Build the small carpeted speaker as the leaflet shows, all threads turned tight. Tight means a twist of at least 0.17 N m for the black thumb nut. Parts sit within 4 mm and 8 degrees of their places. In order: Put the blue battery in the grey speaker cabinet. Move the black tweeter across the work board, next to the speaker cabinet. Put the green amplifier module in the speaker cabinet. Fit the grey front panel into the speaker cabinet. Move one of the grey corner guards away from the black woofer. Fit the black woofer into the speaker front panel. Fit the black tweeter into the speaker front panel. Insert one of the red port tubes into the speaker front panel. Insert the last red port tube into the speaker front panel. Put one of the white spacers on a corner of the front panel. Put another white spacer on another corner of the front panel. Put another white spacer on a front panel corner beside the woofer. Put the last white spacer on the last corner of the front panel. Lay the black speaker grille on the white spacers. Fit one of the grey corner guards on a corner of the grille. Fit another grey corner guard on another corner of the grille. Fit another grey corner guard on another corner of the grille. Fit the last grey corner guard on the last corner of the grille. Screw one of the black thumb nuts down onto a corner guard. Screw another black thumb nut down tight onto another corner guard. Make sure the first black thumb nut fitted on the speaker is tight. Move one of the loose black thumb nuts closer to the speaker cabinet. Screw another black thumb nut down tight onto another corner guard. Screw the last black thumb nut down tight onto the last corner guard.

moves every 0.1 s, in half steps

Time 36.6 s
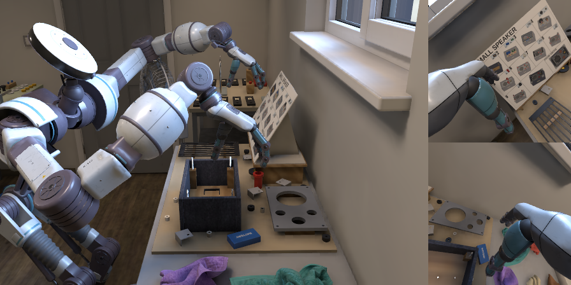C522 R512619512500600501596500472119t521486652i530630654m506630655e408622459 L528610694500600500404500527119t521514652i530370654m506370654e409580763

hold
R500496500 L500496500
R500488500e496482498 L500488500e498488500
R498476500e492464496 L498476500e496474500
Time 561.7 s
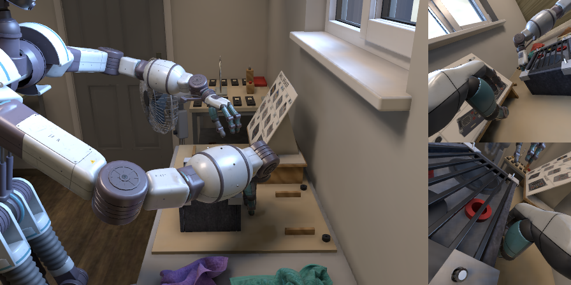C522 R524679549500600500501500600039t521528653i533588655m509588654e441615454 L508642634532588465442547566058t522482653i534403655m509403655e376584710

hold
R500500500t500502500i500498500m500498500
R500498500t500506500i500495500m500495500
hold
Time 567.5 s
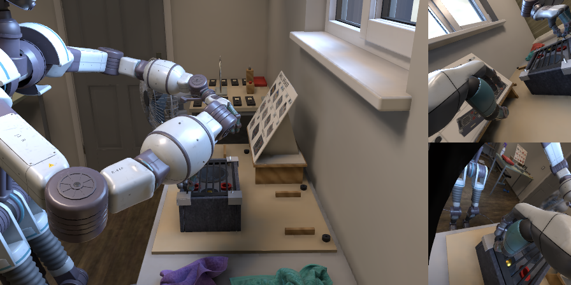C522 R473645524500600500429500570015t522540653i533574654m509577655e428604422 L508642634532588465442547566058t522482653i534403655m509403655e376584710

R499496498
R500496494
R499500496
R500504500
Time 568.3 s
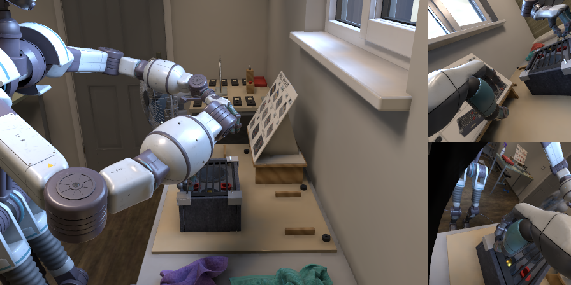C522 R473645523500600500429500570015t522540653i533574654m509576654e428604421 L508642634532588465442547566058t522482653i534403655m509403655e376584710

hold
hold
R500506500
hold
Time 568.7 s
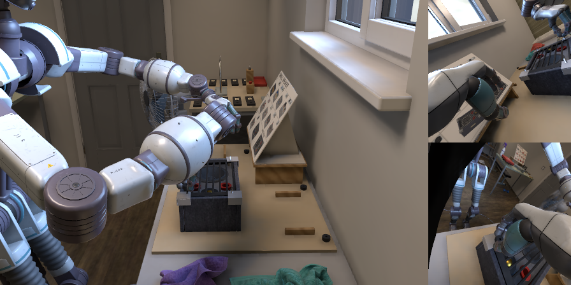C522 R473645523500600500429500570015t522540653i533574654m509576654e428604421 L508642634532588465442547566058t522482653i534403655m509403655e376584710

hold
R502500500
R502496500
R500496498
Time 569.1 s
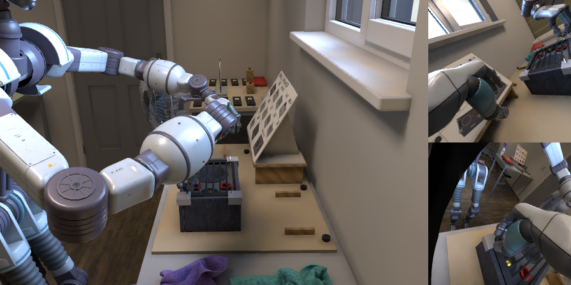C522 R473644523500600500429500570015t522540653i533574654m509577654e428604421 L508642634532588465442547566058t522482653i534403655m509403655e376584710

R501498496
hold
R500504500
R499504504i500496500m499493497
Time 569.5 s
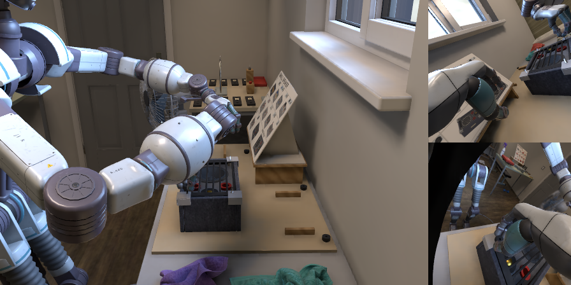C522 R473645523500600500429500570015t522540653i533574654m509577654e428604421 L508642634532588465442547566058t522482653i534403655m509403655e376584710

R499504504
R500504502
R500506500
hold
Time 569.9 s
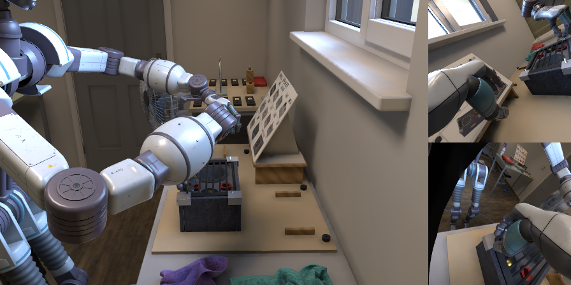C522 R473645523500600500429500570015t522540653i534574655m509577654e428604421 L508642634532588465442547566058t522482653i534403655m509403655e376584710

hold
hold
R500504500
R500510500
R500512500
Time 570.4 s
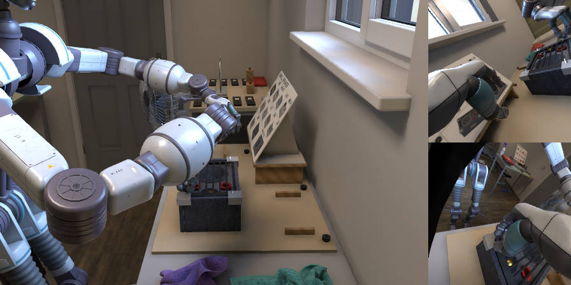C522 R473646523500600500429500570015t522540653i534574655m509576654e428605422 L508642634532588465442547566058t522482653i534403655m509403655e376584710

R499510498
R499506498
R498504500500506500500
R498504500500536500500e475498469
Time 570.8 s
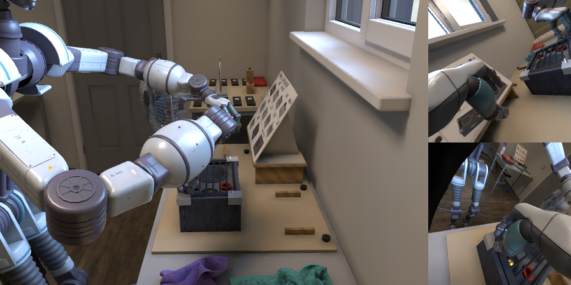C522 R473648523500600500430500571015t521540653i534574655m509576654e427605421 L508642634532588465442547566058t522482653i534403655m509403655e376584710

R498506500500570500500
R497506497500592498500
R497506497500600498500
R498504500502594499500
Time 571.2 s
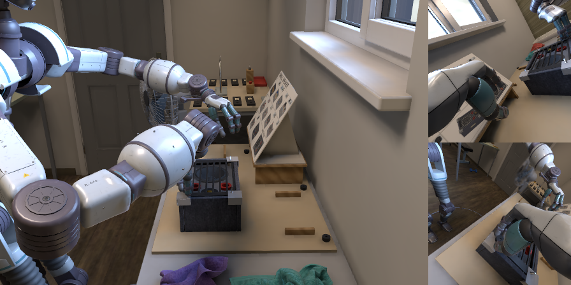C522 R473648523500600499482501598014t520541653i534574655m509577654e416605409 L508642634532588465442547566058t522482653i534403655m509403655e376584710

R498504500502584499500
R498504500502574499500t503512497i499496498e458494463
R498504500502566499500
R498504500500562498500
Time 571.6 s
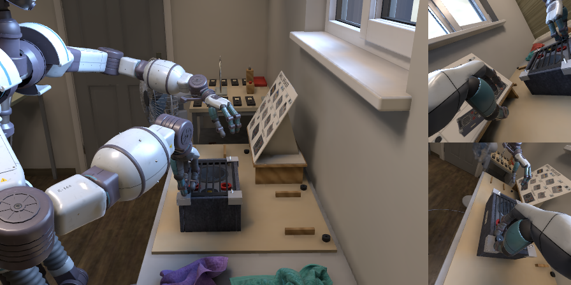C522 R473648524500600500536500593014t521541653i534574654m509577654e408604402 L508642634532588465442547566058t522482653i534403655m509403655e376584710

R498504500500560498500
R500504500500560498500
R500504500500562500500
R500502500500566500500
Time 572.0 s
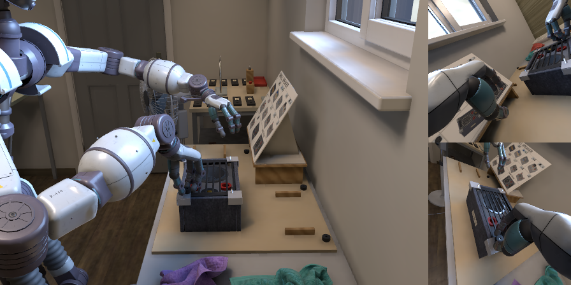C522 R473648524500600500572500569014t522541653i534575654m509577654e405608402 L508642634532588465442547566058t522482653i534403655m509403655e376584710

R500502500500572500500
R500502500499584498500
R500502500498594500500e536558569
R500502500498594500500
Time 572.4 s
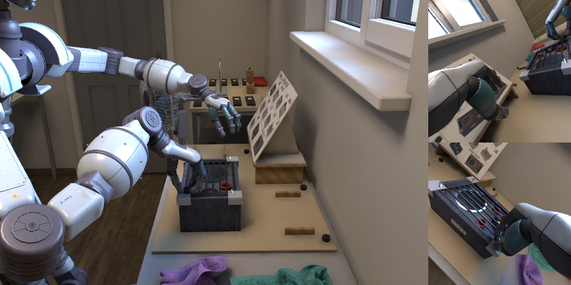C522 R473648524499600501599500517014t522541653i534575655m509577654e409619412 L508642634532588465442547566058t522482653i534403655m509403655e376584710

R502502500496582499500
R500502500496556499500
R500502500496528499500e519512532
hold
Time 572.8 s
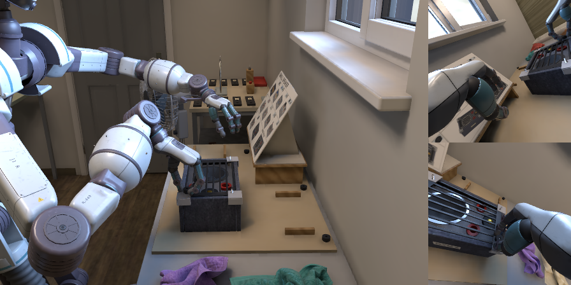C522 R473648524500600500597500475014t522541653i534575654m509577654e415626424 L508642634532588465442547566058t522482653i534403655m509403655e376584710

R500502498498502500500
hold
hold
Rt501508498m500495498
R499502498499500498500t501503499i499498499m500498499
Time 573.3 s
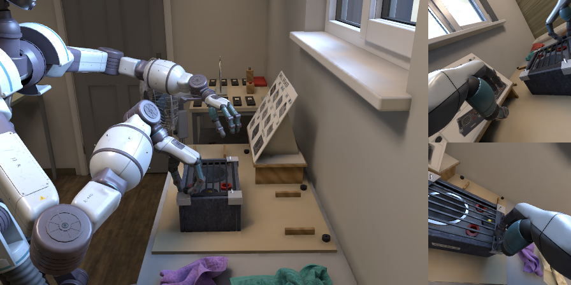C522 R473648524500600499597500475014t522541653i534575654m509577654e416626424 L508642634532588465442547566058t522482653i534403655m509403655e376584710

R498502500499498496500t500499500i500501500m500501500
R498500500500498494500
R498494500501496496500t500499500i500501500m500501500
R500488500500492498500i500501500
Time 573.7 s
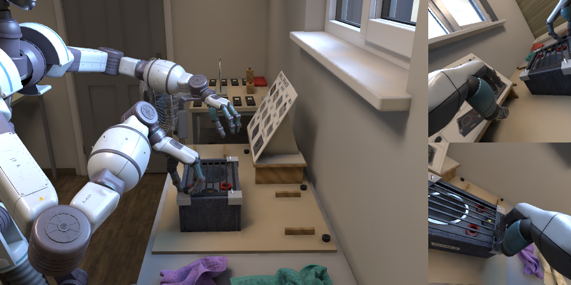C522 R473648524503600499597497476018t522540653i534577655m509578654e415626424 L508642634532588465442547566058t522482653i534403655m509403655e376584710

R502482500500466500500t500497500i500502500m500502500
R500482498500438500500t500493500i500505500m500505500
R499488496502416500500t499494500
R499496496501408502500t499497500m500502500e454432412
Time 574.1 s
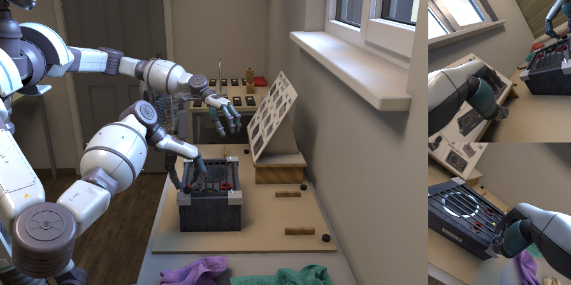C522 R473645524503600499599497515028t522534653i534581655m509583654e410618413 L508642634532588465442547566058t522482653i534403655m509403655e376584710

R501498496502414500500i499501500
R503498497504424501500
R502502499503434503500
R502500499504440501500
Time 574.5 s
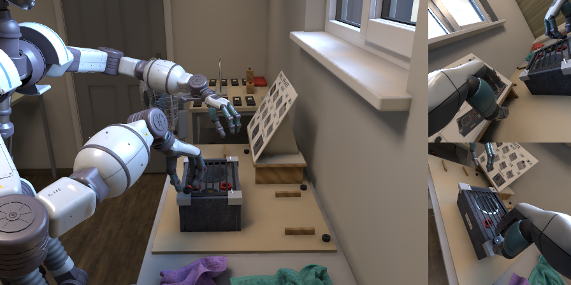C522 R473645524503600501575498566029t521533653i533582655m509583654e405607402 L508642634532588465442547566058t522482653i534403655m509403655e376584710

R502500499504446501500
R502500499503448503500
R502500499501448502500
R502500499502448500500
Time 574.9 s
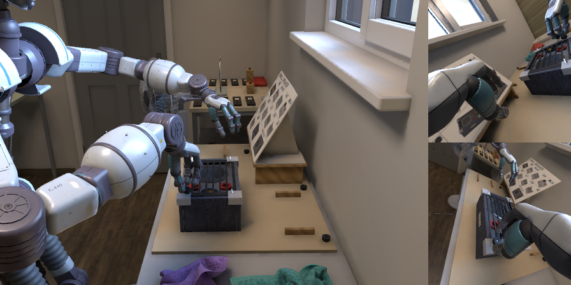C522 R473644523502600502544497590029t521533653i533582655m509583654e406603400 L508642634532588465442547566058t522482653i534403655m509403655e376584710

R502500500502446500500
R502500500500442502500
R502500500500432502500
R502500500500420502500
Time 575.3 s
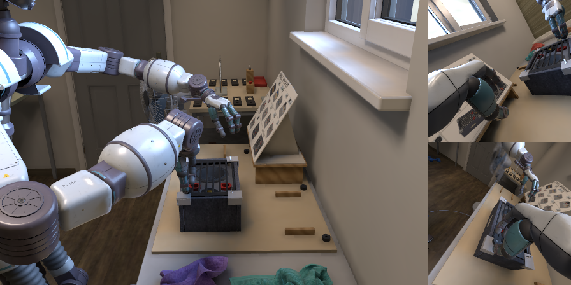C522 R473644523501600503502497600029t521533653i533582655m509583654e412602404 L508642634532588465442547566058t522482653i534403655m509403655e376584710

R504500501500408502500
R503500503500398502500e580500578
R503504503497392503500
R501510502497392503500
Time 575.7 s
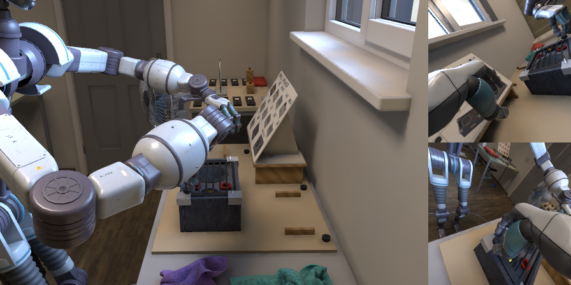C522 R474645523499600504436496577029t521533653i533582655m509583654e426603418 L508642634532588465442547566058t522482653i534403655m509403655e376584710

R501514504498402501500
R499518504498418501500e558478566
R500514500496448501500e542466539
R500508498496476501500e523472516
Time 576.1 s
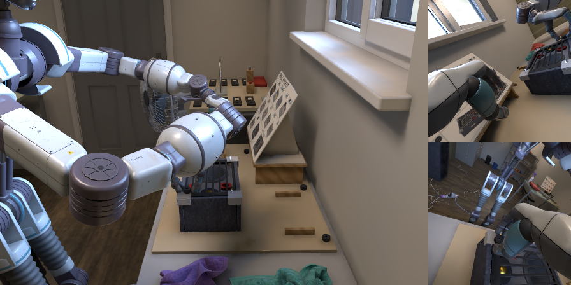C522 R474648524496600502404496529029t521533653i533582655m509583654e437600432 L508642634531588465442547566058t522482653i534403655m509403655e376584710

Re509486506
hold
R500500500
hold
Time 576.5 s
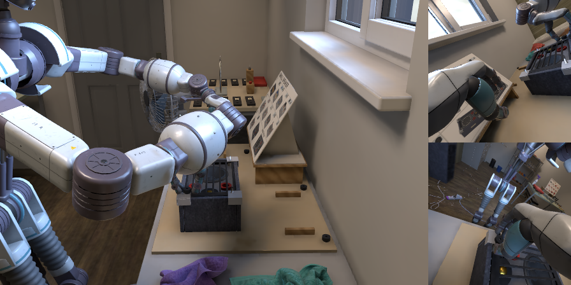C522 R474648524496600501404496526029t521533653i533582655m509583654e438598432 L508642634532588465442547566058t522482653i534403655m509403655e376584710

hold
Re505476495
Re511452490
Re513442491
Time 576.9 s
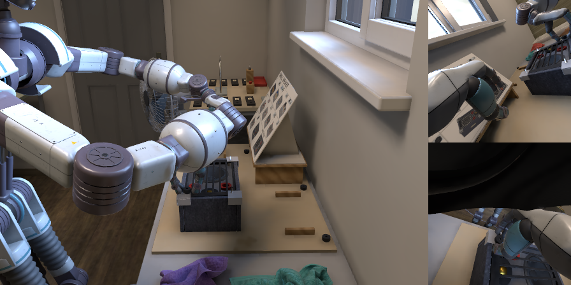C522 R474648524496600501404496526029t521533653i533582655m509583654e440593432 L508642634532588465442547566058t522482653i534403655m509403655e376584710

Re512446493
Re512444495
Re513444497
Re511444499
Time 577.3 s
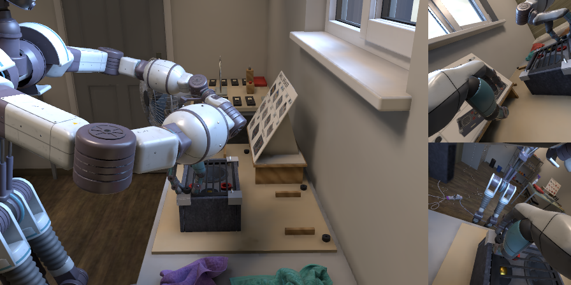C522 R474648524496600501404496526029t521533653i533582655m509583654e442581431 L508642634532588465442547566058t522482653i534403655m509403655e376584710

R500500498500500500500e510450500
Re506468501
hold
hold
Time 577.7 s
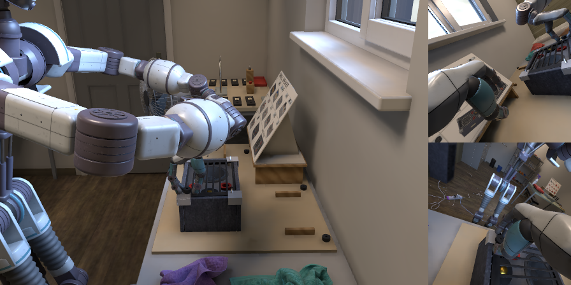C522 R474648524496600501404496526029t521533653i533582655m509583654e444574431 L508642634532588465442547566058t522482653i534403655m509403655e376584710

hold
R500500500500476500500
R500500502500450500500
R499498504500436500500e529490550
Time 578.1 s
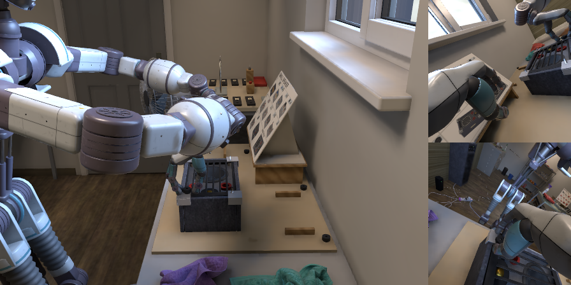C522 R473648524496600501400496504029t521533653i533582655m509583654e446575435 L508642634532588465442547566058t522482653i534403655m509403655e376584710

R501496504500430500500e528478552
R501496502498434500500e529458550
R500498502498446500500e524454543
R498502500498466500500e516466529
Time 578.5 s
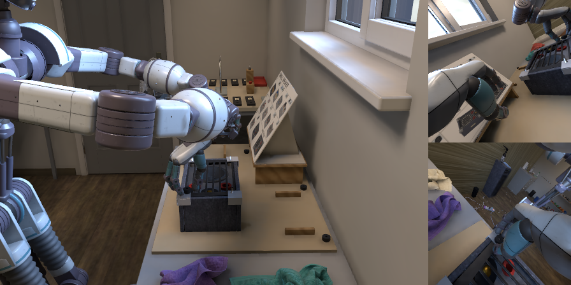C522 R473648524497600499408497462029t521533653i533582655m509583654e451568444 L508642634531588465442547566058t522482653i534403655m509403655e376584710

R500502498498484500500e508478516
R500502498
hold
hold
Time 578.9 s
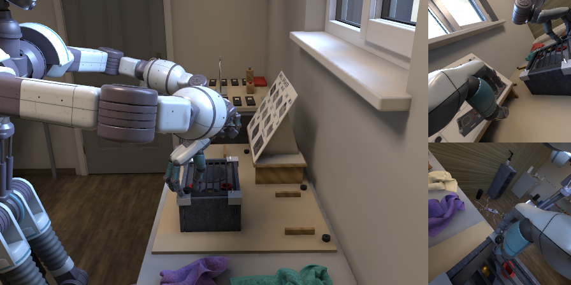C522 R473649524497600498409496458029t521533653i533582655m509583654e452565446 L508642634532588465442547566058t522482653i534403655m509403655e376584710

hold
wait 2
Rt500504500i500496500m500497500
R500500502t500506500i500495500m500495500
R500500502500502500500t500506500i500495500
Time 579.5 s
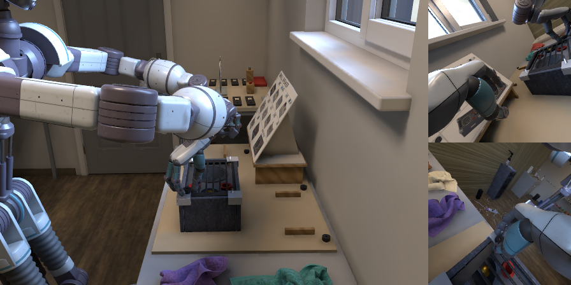C522 R473648524497600498409496459021t522537654i533578655m509579654e452565446 L508642634532588465442547566058t522482653i534403655m509403655e376584710

R500500502500504500500t500505500i500495500m500495500
R500500500500504500500t500500499i500495500m500495500
R500498500500510500500i500497500m500495500
R500498500500536500500t500502500m501500500e491502479
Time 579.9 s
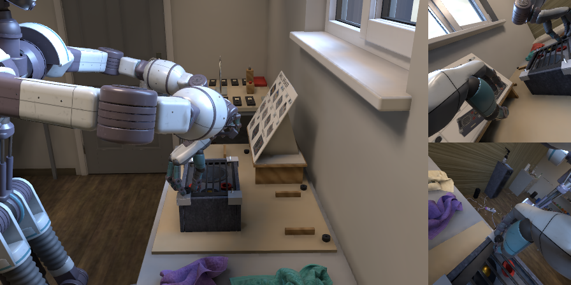C522 R473648524497600498406496465017t522537653i534575655m509575655e452565446 L508642634532588465442547566058t522482653i534403655m509403655e376584710

R500500498502566500500t500509499i499496499m500499499
R501500496502592500500t501516496i499493497m500496497e465512432
R501500496502608500500t502517495i499492497m499493497
R499500498500614498500t503517495i499492497e442506401
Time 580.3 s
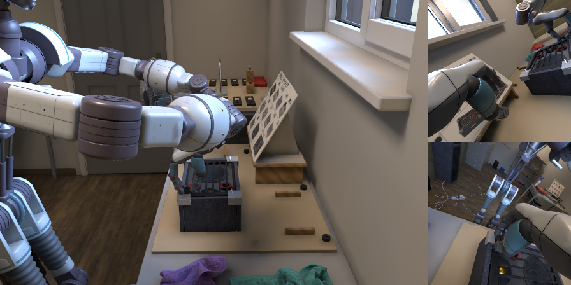C522 R474648524497600500406497533013t521541653i534575655m509575654e446568433 L508642634532588465442547566058t522482653i534403655m509403655e376584710

R497500497502616499500t503517495i498490497m500492497e433500395
R497500497502616499500i498491497
R497500497502614499500m500493497e420490400
R497500497504604499500e428478418
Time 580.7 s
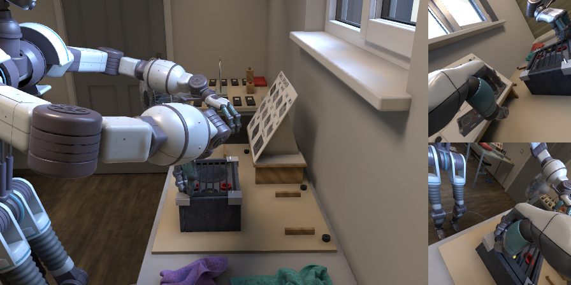C522 R474648524498600501461498592013t518541653i534574655m509575654e432566413 L508642634532588465442547566058t522482653i534403655m509403655e375584710

R497500497504592499500
R496500499502578499500t509517495
R496500499502566499500t513517495e467460467
R494500499502556499500t516516496i498489497
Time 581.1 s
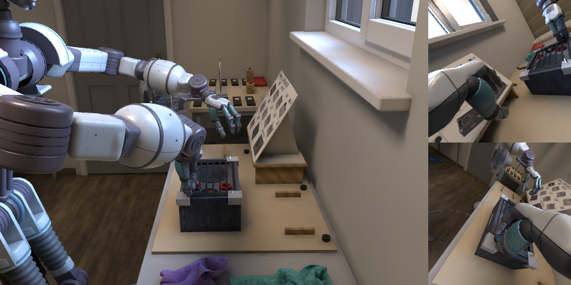C522 R474648523500600503514497599011t517542652i534576655m509572653e422559403 L508642634531588465442547566058t522482653i534403655m509403655e376584710

R492500500500546498500
R492500500500538498500i497487496m500497499
R491500502500532500500
R491500502500530500500
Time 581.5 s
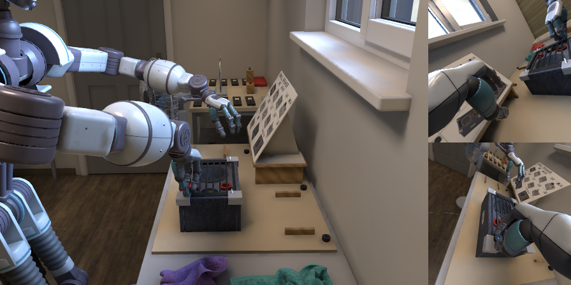C522 R474648523501600503538497592011t519542653i534577655m509571653e420555401 L508642634531588465442547566058t522482653i534403655m509403655e376584710

R491500502498532500500e493504494
R491500504499534498500e493514494
R491500504499538498500e493526494
R491500504500544500500
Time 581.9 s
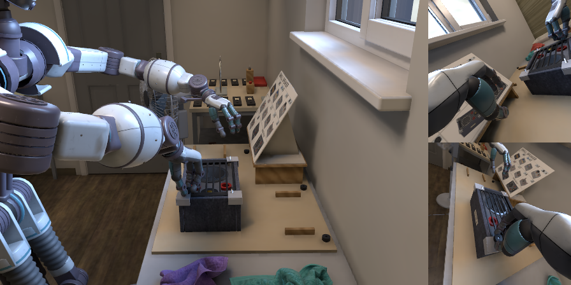C522 R474648523502600503564497577011t520542653i534577655m509571653e418558399 L508642634531588465442547566058t522482653i534403655m509403655e376584710

R493500504500552500500
R492500506499564498500t510516495i498485495m500499499
R492500508499576498500e530546528
R494500509499590498500e551544550
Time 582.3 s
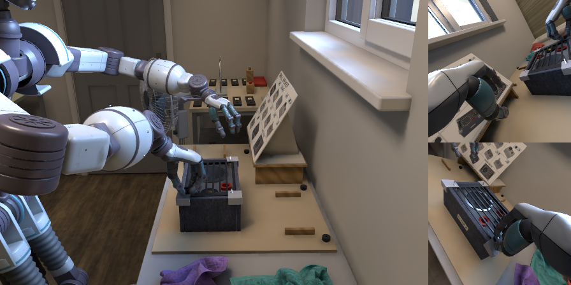C522 R473649523502600502593497537011t520542653i535577655m509571653e420567401 L508642633531588465442547566058t522482653i534403655m509403655e376584710

R496500509499600498500e572546576
R497500512497602497500e580546592
R499502512496592499500e577544597
R500502510496570499500t502516495i498489496m500497499e560534583
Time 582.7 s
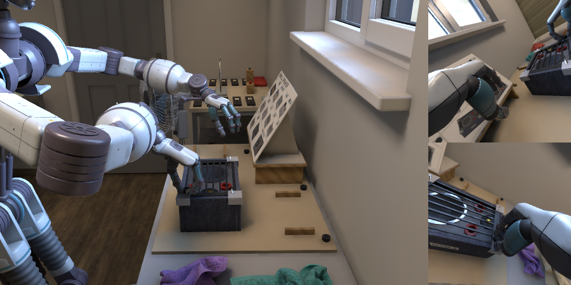C522 R472649523503600501595498469011t520542653i534576655m509571652e433576416 L508642634532588465442547566058t522482653i534403655m509403655e376584710

R500502510496540499500
R502502509496516499500
Rt506516496
R500500506498500500500
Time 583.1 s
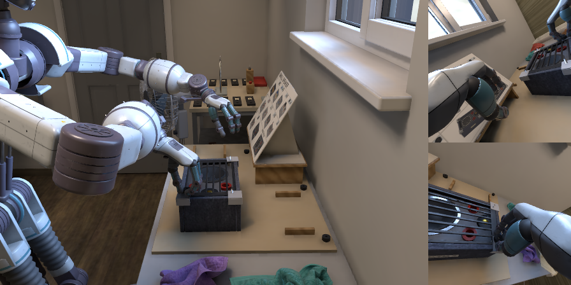C522 R472649523503600499590497457011t517542652i535576655m509571653e437579422 L508642634532588465442547566058t522482653i534403655m509403655e376584710

hold
Rt508515495
Rt504509498i499494499m500498499
Rt500501500i500499500m500499500
Rt500499500i500501500m500501500
R502498507500496500500
R500494506500494500500t501499500i500501500m500501500
